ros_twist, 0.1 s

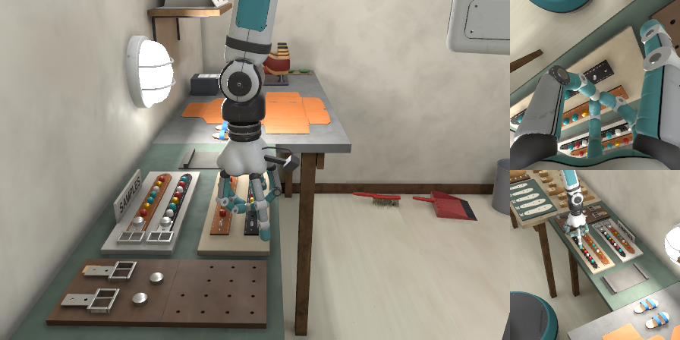R 472 156 38, -2 -1 -100, 89 46 -2, 9, tips 0 -12 132, 89 -29 145, 8 11 132, -8 10 132, -100 -32 140. Base. Camera 134 798 437, 41 -82 -40, -90 -44 -1

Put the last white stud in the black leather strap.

twist: {linear: {x: 0.018, y: -0.103, z: -0.046}, angular: {x: 0.02, y: 0.08, z: -0.14}}
gripper: {position: 0.000}
thumb: {thumb_x: 0.000, thumb_y: 0.000, thumb_z: 0.000}
index: {index_x: 0.000, index_y: 0.000, index_z: 0.000}
middle: {middle_x: 0.000, middle_y: 0.000, middle_z: 0.000}
ring: {ring_x: 0.000, ring_y: 0.000, ring_z: 0.000}
little: {little_x: 0.000, little_y: 0.000, little_z: 0.000}
cmd_vel: {linear: {x: 0.000, y: 0.000}, angular: {z: 0.00}}
